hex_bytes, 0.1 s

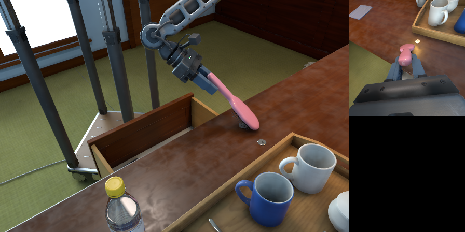R 93 442 674, 75 61 -23, -30 1 -95, 28. Camera 580, -3 63 77, 100 5 0

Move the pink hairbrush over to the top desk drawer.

78F7FC778800800800FEC
